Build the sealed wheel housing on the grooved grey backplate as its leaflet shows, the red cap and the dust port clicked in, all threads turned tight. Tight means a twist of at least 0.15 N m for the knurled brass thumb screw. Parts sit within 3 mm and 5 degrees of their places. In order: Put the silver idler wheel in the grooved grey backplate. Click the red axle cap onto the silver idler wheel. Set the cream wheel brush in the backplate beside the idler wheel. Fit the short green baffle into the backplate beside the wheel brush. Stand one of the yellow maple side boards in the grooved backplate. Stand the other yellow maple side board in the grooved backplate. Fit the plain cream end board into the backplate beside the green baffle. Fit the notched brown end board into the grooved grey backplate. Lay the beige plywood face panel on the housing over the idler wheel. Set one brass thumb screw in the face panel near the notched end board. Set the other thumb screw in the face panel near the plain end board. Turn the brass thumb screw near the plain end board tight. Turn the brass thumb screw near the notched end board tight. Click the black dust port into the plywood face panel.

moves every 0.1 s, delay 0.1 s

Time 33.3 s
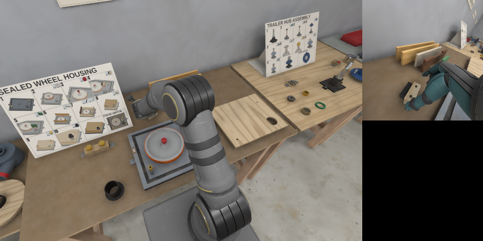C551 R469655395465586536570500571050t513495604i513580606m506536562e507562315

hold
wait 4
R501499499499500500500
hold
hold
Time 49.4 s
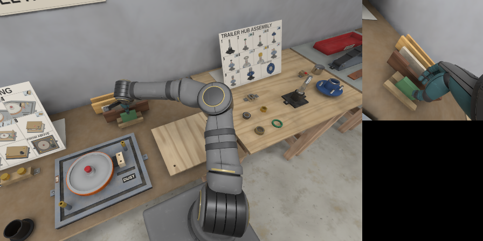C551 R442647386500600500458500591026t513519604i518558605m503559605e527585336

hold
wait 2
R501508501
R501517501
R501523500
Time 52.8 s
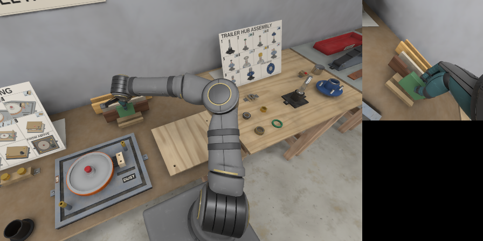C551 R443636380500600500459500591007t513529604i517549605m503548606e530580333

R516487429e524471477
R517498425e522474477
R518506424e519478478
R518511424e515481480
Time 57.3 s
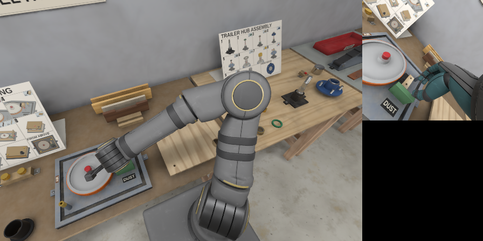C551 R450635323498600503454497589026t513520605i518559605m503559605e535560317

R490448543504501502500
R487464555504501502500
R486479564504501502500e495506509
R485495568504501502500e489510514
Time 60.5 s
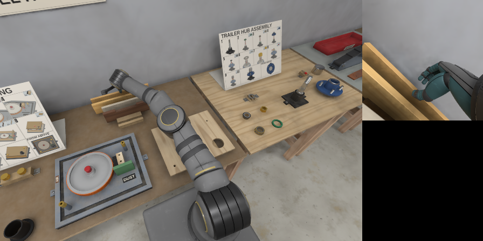C551 R426647422490597522460476588026t513520605i518559605m503559605e499605334

hold
R500508500
R500517500
R500523500
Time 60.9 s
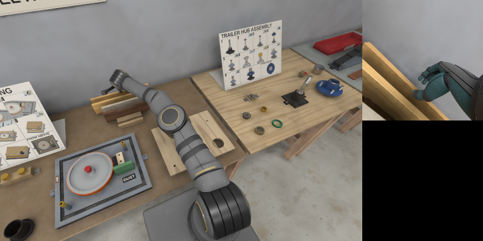C551 R426648422490597522460476588026t513520605i518559605m503559605e499605334

R501522500
R501516500
hold
hold
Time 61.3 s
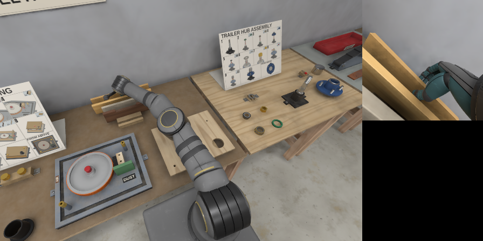C551 R426654422490597522460476588026t513520605i518559605m503559605e499608334

hold
hold
Rt500503500i500497500m500498500
Rt500506500i500494500m500496500
Rm500496500
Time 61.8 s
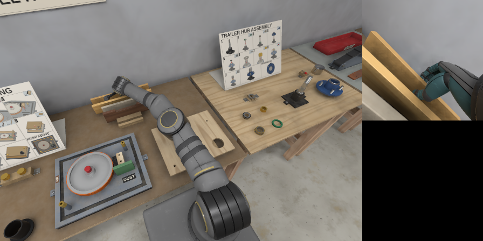C551 R426655422490597522460476588023t513521605i518557606m503558605e499608334

Rt500505500i500494500m500495500
Rt500505500i500494500m500495500
Rt500505500i500494500m500495500
Rt500505500i500495500m500495500
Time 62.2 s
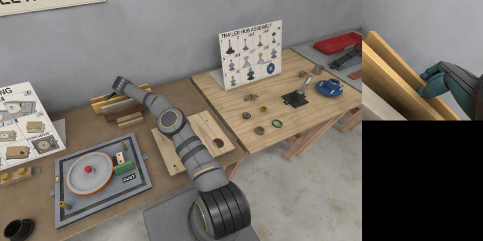C551 R426655422490597522460476588011t513528605i518550606m503552605e499608334

Rt500500499i499499499m500495500
Rt500507498i499494498m500499499
Rt501514495i499491496m500498498
R501498500t502519493i499488495m500497497
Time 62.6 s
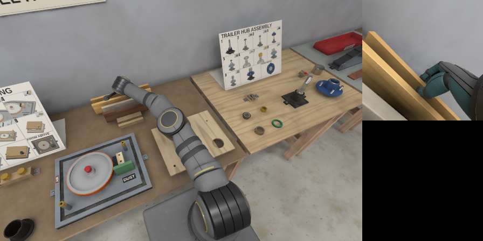C551 R426655422490597522460476588009t513528605i518549606m503550605e499608334

R501488500m500496498
R501476500
R500463500499500500500
R500454498
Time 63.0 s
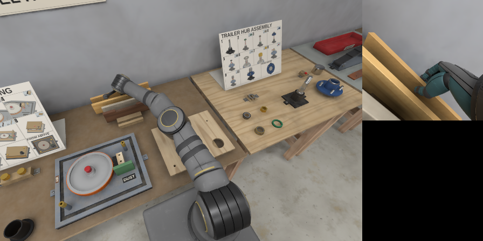C551 R426651422490597522460476588007t513529604i517549605m503550605e499607334

R498444490497500499500
R497438480495500498500
R494442464494500497500e511464497
R491454449493500497500e519463499
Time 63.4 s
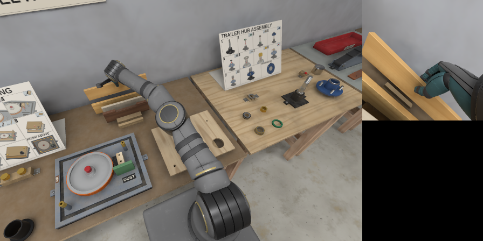C551 R425635418491598519460479589007t513529604i517549605m503550605e499600333

R490473437493500497500e527465501
R489490429493500497500
R489506426494500497500
R489516426494500497500
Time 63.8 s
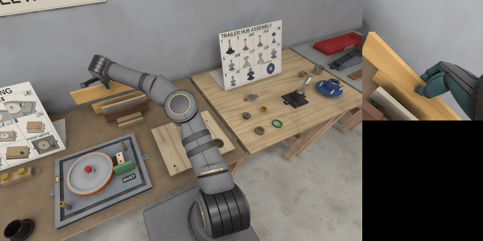C551 R422627400494599512459487590007t513529604i517549605m503550605e505589333

R489522426495500498500e509484496
R488525427495500498500t501516494i500488496e503489495
R489527427495500498500e498493496
R488528429494500498500
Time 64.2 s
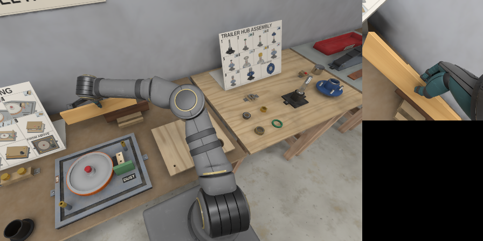C551 R418633377497600507459492591007t513529604i517549606m503550605e509583332

R489531431494500498500
R490533436494500498500
R492534448495500498500
R494532462496500498500
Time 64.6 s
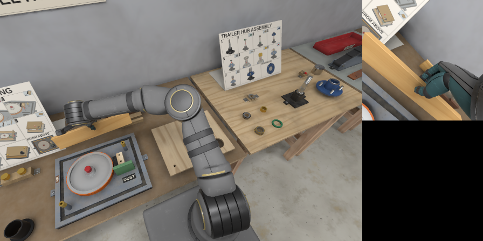C551 R415643355499600501459498591007t512529604i518548606m503550605e506581330

R497523479
R499513490
hold
hold
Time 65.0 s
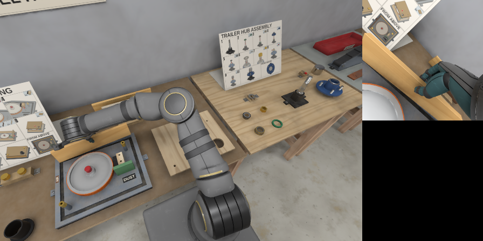C551 R413650348501600499459501591007t512529604i518548606m503550605e503583329

hold
hold
hold
R500499501495502499500e498507503
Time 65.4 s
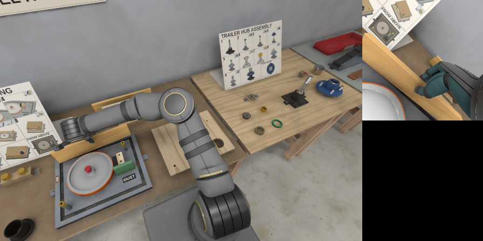C551 R413650348501600499459502591007t512529604i518548606m503550605e503583329

R500500502491505498500
R500503503491505498500
R500506502
R500507501
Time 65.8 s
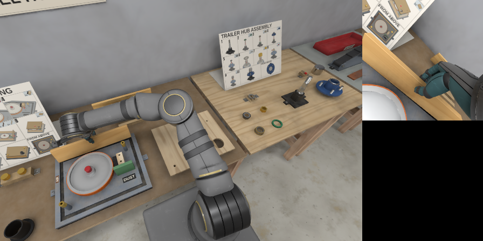C551 R413651348502600491462509592007t512529604i518548606m503550605e502585330

R501506501
R500503502
R500501504
R500500503503500501500
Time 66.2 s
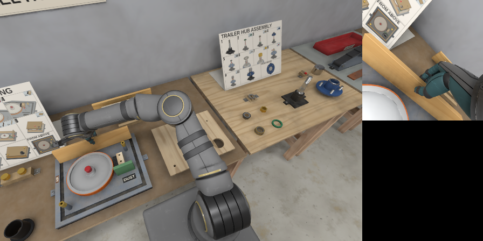C551 R413653348502599490463510592007t512529604i518548606m503550605e501587330

R500500501506500503500
R502500495512500505500
R503501491517500507500
R503501488517500508500
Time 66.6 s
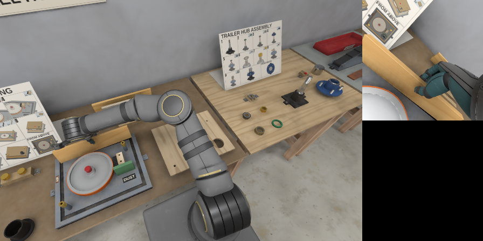C551 R413654348499600497463502593007t512529604i518548606m503550605e501586330

R502501489514500507500t503516494m501495498
R502502491509500505500
R502504495
R502503497503500501500
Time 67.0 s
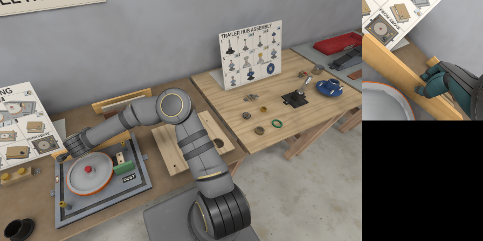C551 R413654346492599512464486592007t512529604i518548606m504550605e501582328

hold
hold
hold
hold
Rt502508498i500494498m500497499
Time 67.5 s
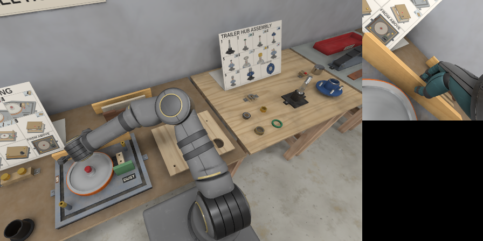C551 R414655345492599514464484592007t512529604i518548606m504550605e501582328

R500499500t500499500i500499500m500499500
Ri500501500m500501500
Rt500499500i500502500m500502500
Rt500499500i500502500m500503500
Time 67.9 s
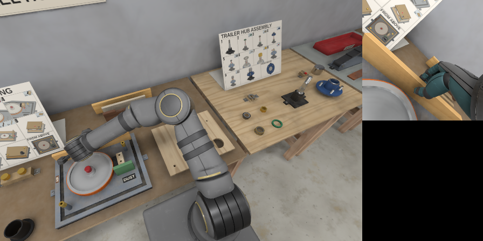C551 R414655345492599514464484592011t512527605i518550606m504551605e501582328

Rt500498500i500503500m500503500
Rt501493500i500509500m500508500
Ri500508499m500505500
hold
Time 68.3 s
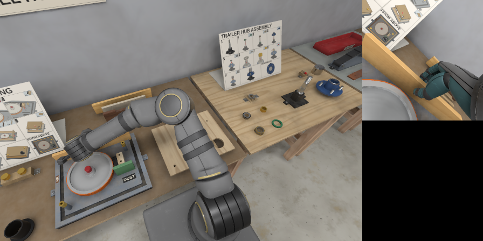C551 R414655345492599514464484592021t512523605i518556606m504557605e501582328

Ri500501500m500501500
R502493500e504499501
R502480500e507494500
R508466500
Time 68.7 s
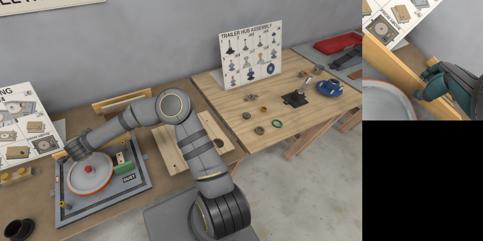C551 R414654345492599514464484592026t513520605i518559606m504559605e501582328

R519455499500499500500
R534456499
R550468499500499499500e550468493
R554482511499499499500e553477496
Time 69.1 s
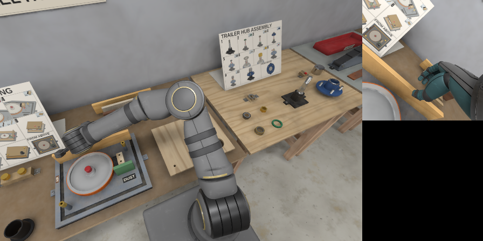C551 R420642345492599514463484591026t513520605i518558606m504559605e508575327

R549493530e549488500
R535498549499499499500e537499505
R521501562e524508509
R510501568500499499500e511515512
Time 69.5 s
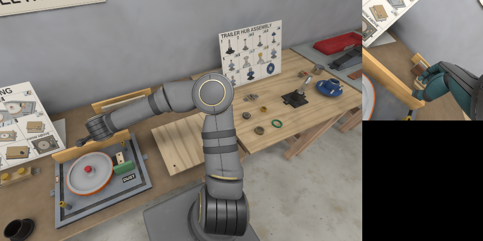C551 R433639354492599513462485591026t513520605i518558606m504559605e523569326

R502501571500499499500e502520514
R498501572e495524515
R495501572e489527516
R494502572500499500500e484529516
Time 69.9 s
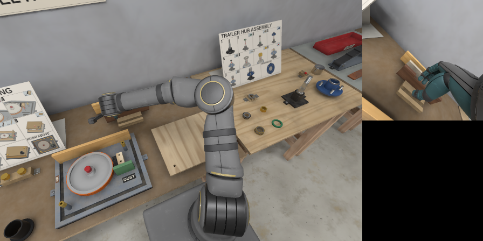C551 R434639375493599512461486591026t513520605i518558606m504559605e525575330

R493503572e479532515
R492506571501499500500e474536513
R492510569501499500500e468539510
R493515561501499499500e466540506
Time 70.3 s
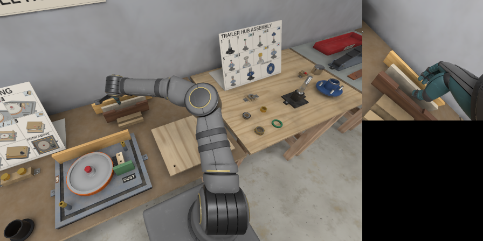C551 R432640397494599512460486591026t513520605i518558606m504559605e519584335

R495520548
R497520531
R498514517
hold
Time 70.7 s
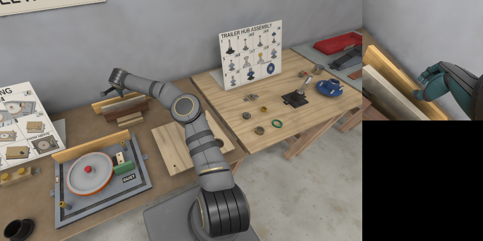C551 R430646412494599512459487590026t513520605i518558606m504559605e509596336

R500502502
hold
hold
hold
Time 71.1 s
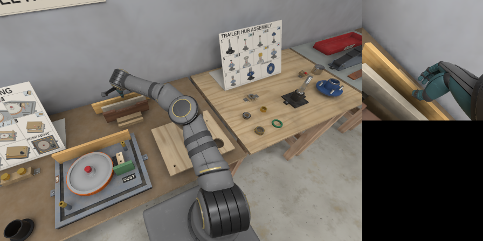C551 R430647413494599513459486590026t513520605i518558606m504559605e508598336

hold
R501508500
R501517500
R501524500
R501523500
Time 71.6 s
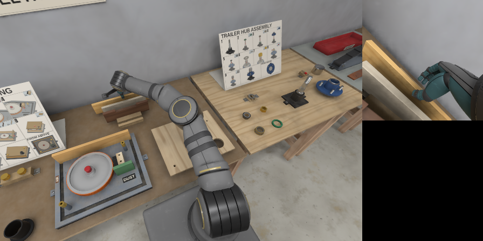C551 R430650413494599513459486590026t513520605i518558606m504559605e508598337

R501517500
hold
hold
hold
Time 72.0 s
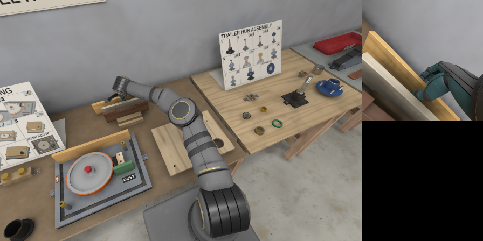C551 R430655413494599513459486590026t513520605i518558606m504559605e508600337

hold
Rt500504500i500495500m500497500
Rt500506500i500493500m500495500
Rt500506500i500493499m500495500
Rt500505500i500493499m500495500
